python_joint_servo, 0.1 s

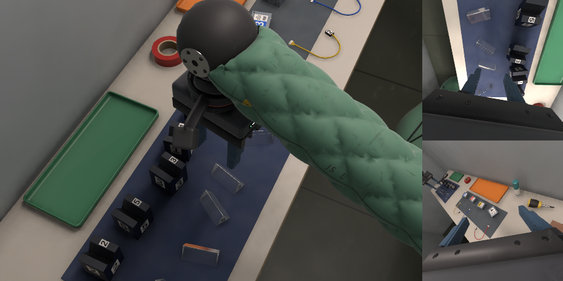R joints 80 45 -58 138 71 -65 -127, 581 6 1014, 45 70 -56, 72 -65 -23, 110. L joints -36 82 56 104 87 -110 -94, 539 760 909, 1 2 -100, 98 -20 0, 50. Torso joints 444. Camera 364 1095 1491, 27 -49 -83, -89 -45 -2
right.servo_j([1.389, 0.790, -1.014, 2.409, 1.232, -1.137, -2.213])
right.gripper.move(0.110)
left.servo_j([-0.626, 1.436, 0.977, 1.818, 1.520, -1.922, -1.635])
left.gripper.move(0.050)
torso.move(0.444)

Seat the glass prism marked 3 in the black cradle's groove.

left.servo_j([-0.628, 1.406, 0.987, 1.923, 1.389, -1.931, -1.638])
left.gripper.move(0.070)
